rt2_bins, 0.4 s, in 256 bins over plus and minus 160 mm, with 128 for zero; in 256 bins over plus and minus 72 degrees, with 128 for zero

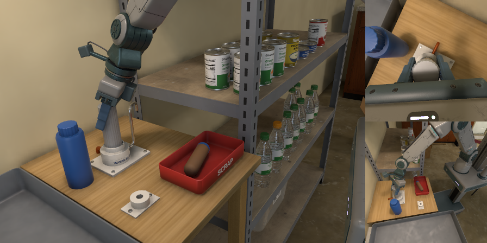R 703 89 118, 39 16 -91, 38 -92 0, 41. Base. Camera 207 571 418, 45 -78 -43, -88 -48 -6

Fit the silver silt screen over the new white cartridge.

0 128 128 128 128 128 128 111 128 128 128
